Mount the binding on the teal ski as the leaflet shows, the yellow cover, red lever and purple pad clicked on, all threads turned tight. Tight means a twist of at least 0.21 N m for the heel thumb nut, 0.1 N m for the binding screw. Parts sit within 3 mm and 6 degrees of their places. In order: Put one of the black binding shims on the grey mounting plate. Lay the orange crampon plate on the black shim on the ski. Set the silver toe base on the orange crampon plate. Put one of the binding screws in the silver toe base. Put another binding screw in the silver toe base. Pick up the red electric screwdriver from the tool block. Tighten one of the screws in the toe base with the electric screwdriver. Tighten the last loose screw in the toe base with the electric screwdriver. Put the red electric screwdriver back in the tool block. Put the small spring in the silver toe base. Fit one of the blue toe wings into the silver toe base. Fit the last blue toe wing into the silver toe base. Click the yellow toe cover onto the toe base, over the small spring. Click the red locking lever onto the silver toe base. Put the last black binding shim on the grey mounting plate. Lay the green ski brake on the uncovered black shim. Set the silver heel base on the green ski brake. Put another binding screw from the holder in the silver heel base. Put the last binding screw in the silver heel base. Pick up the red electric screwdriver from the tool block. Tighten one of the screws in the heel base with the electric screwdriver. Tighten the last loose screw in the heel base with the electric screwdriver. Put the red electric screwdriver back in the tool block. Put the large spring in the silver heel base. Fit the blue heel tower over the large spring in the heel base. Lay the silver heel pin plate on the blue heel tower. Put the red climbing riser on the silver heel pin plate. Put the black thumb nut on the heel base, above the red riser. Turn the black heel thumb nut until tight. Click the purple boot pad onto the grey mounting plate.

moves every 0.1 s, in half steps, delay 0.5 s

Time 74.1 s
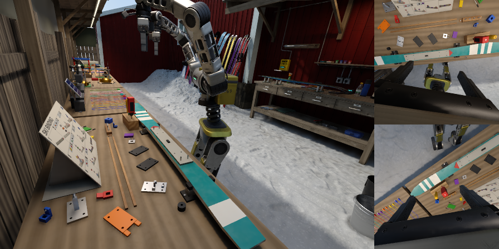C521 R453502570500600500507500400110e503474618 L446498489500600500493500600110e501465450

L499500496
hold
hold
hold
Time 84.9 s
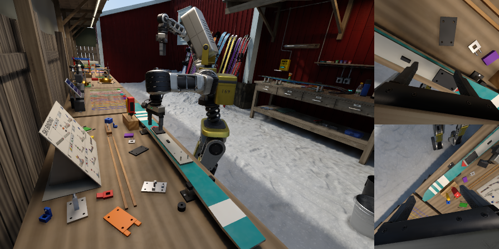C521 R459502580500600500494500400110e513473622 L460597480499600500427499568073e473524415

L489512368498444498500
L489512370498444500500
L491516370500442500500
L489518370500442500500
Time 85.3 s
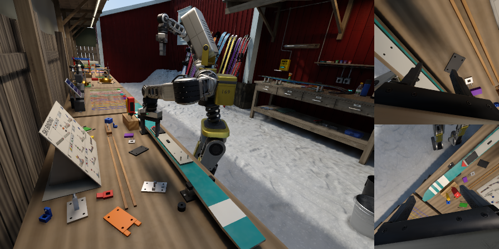C521 R460502580500600500494500400110e513474621 L458596452499600500406499534070e499527397

L489520370500444500500
L489522370498446500500
L489524370498448500500
L490528372498448500500
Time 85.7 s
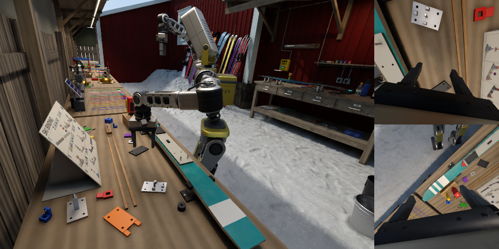C521 R460502580500600500494500400110e513474622 L455599421500600500401500487070e521532393

L488532373498450500500
L488538378500454500500
L490542388500460500500
L490538410498468500500e435502508
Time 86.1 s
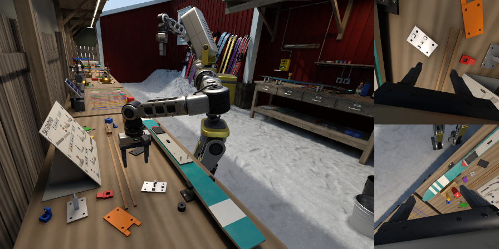C521 R460502580500600500494500400110e513474622 L454603396500600500412501453070e524533393

L490530441496480502500e449502509
L492518469496490502500
hold
L498502498
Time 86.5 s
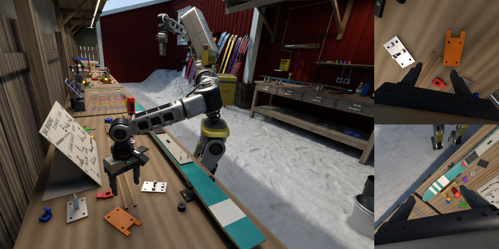C521 R460502580500600500494500400110e513474622 L452610370501600501434501425070e517532393

hold
hold
hold
L500512500
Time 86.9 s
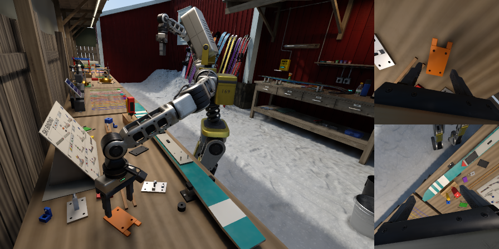C521 R460502580500600500494500400110e513473622 L451616358500600500445500416070e506533395

L502526498
L502542498
L502552498502498500500
L500546500
L500534500500500500500
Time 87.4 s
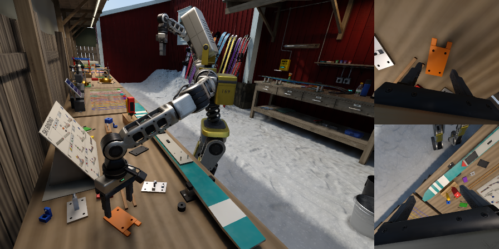C521 R460502580500600500494500400110e513473622 L450616358500600500445499417070e506533395

L500516500
hold
hold
L500500500500500500460
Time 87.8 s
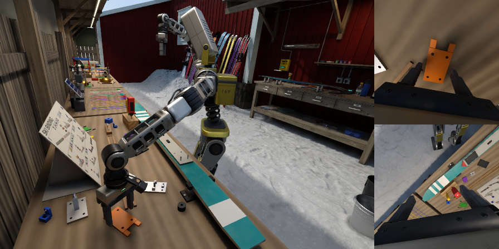C521 R460502580500600500494500400110e513473622 L451625358500600501445501416070e502536397

L500500500500500500460
L500500500500500500460
L500500500500500500490
L500500498500500500490
L500500500500500500490
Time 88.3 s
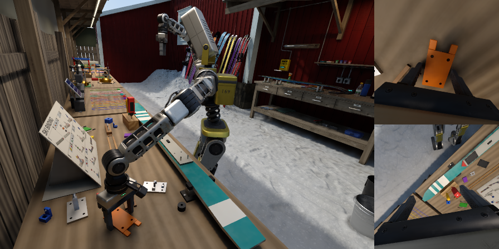C521 R460502580500600500494500400110e513473622 L451628358500600500445500416070e499538398

L500500500
hold
hold
hold
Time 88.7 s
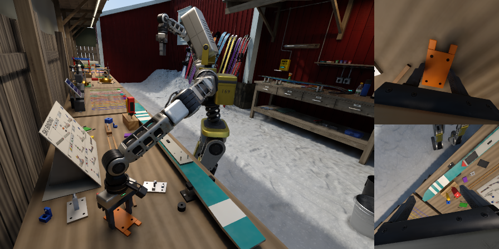C521 R460502580500600500494500400110e513473622 L451628358500600500445500416057e499538398

hold
L500494500
L501486504
L503472522500502500500
L504460548500506500500
L506456580500508500500
L510458606500510500500
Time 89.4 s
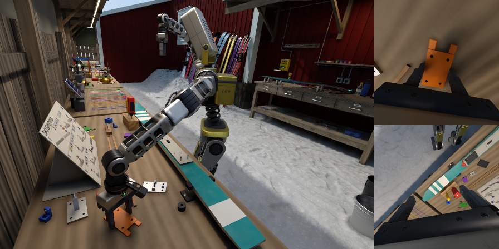C521 R460502580500600500494500400110e513473622 L451628358500600500445500416057e499538398

L512462622500512500500
L511466630502514500500
L511470634502514498500
L511474636502514498500
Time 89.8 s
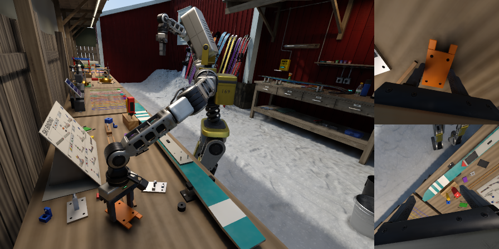C521 R459502580500600500494500400110e513473622 L451623363500600500443500418057e506534395

L513476635502516498500
L513478635502516500500
L513480635502516500500
L511482636502516500500
